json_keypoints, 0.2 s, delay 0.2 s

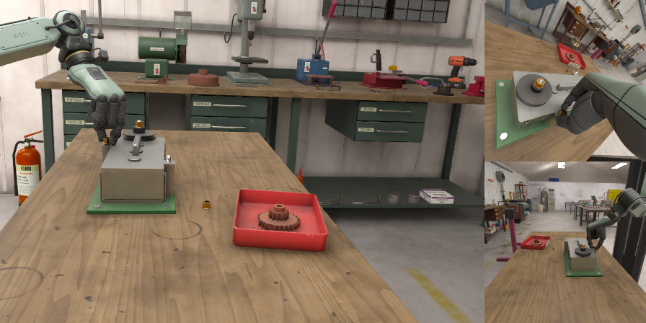R 408 -295 105, -1 1 -100, -46 -89 0, 6, tips 20 39 148, 21 74 151, 9 54 76, -13 52 67. Base. Camera -639 -775 364, 95 15 -26, 17 -98 6
{"arm": {"points": [408.4, -295.3, 224.6, 413.6, -282.9, 104.6, 401.5, -306.2, 104.6], "thumb": [20.0, 38.6, 148.4], "index": [21.2, 73.7, 151.2], "middle": [8.5, 54.2, 75.8], "ring": [-13.4, 52.0, 67.5]}, "base": [0.0, 0.0, 0.000]}

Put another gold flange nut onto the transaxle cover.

{"arm": {"points": [407.0, -293.8, 225.0, 404.4, -276.7, 105.0, 409.3, -310.7, 105.0], "thumb": [20.0, 32.7, 148.4], "index": [20.2, 80.6, 149.7], "middle": [7.6, 53.4, 85.0], "ring": [-13.4, 48.7, 76.9]}, "base": [0.1, 0.0, 0.000]}
